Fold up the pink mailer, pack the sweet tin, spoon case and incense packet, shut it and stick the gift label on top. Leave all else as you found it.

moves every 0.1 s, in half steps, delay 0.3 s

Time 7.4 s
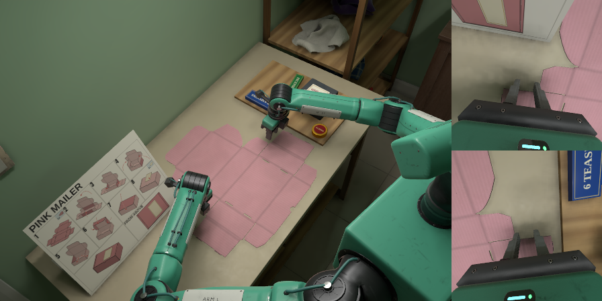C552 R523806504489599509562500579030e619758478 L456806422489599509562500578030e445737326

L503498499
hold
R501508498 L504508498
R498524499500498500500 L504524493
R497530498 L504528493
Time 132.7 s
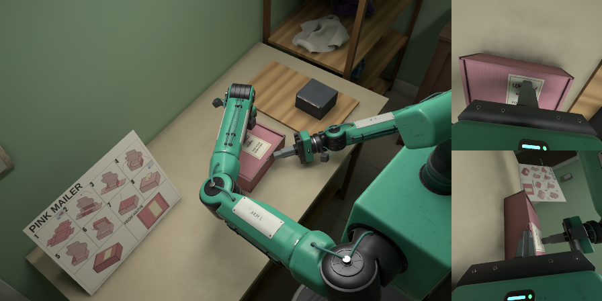C552 R522794470403517481481403514000e666765490 L497791489500600499557500582000e482736397

L537506471
L549506462
L549506462
L546504463
L545504464
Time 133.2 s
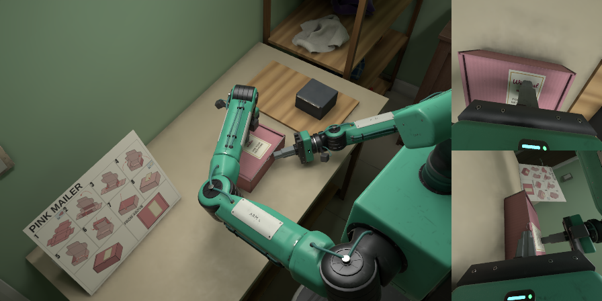C552 R523794470403517481480403514000e666765490 L500791486499600500557500582000e481737395

L545506464
L544504466
L529504476
R498498499
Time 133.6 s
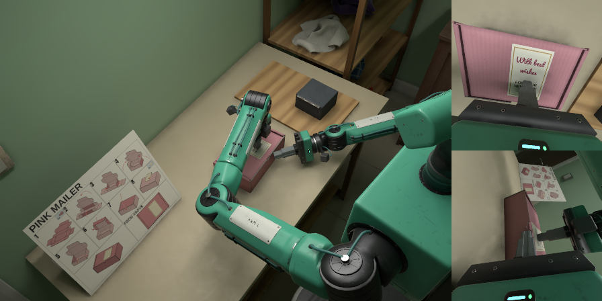C552 R523794470403517481480403514000e666765490 L510792479500600500557500582000e479741391

hold
hold
L474482515498500499540
L448464536
